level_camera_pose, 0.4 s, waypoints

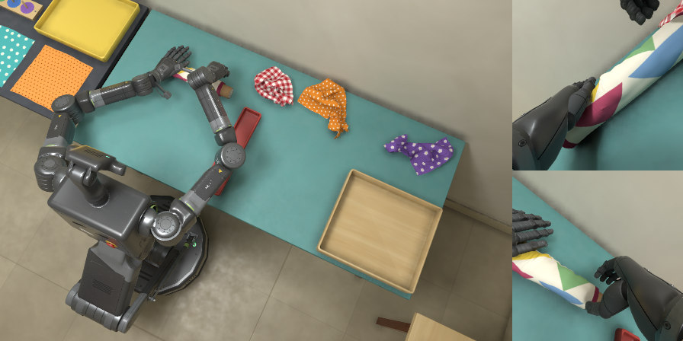R -158 1532 830, 0 100 0, 43 0 90, 51, tips 15 14 125, 21 80 126, 4 80 126, -13 81 122, -28 83 109. L -323 1632 925, 26 90 35, -52 43 -73, 27, tips 50 -106 74, 26 -142 100, 4 -153 102, -17 -145 97, -40 -123 85. Base. Camera 1626, 1 96 28, 100 -1 0
R460883458500600500543500590051t500500500i500500500m500500500r500500500l500500500 L419908481526590535448543427027t500500500i500500500m500500500r500500500l500500500 B500500500

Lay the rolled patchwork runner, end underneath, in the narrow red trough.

R448883464500600500543500590064t500493500i500506500m500506500r500506500l500505500 L419908481526590535447544427028t501501500i501498497l500501501
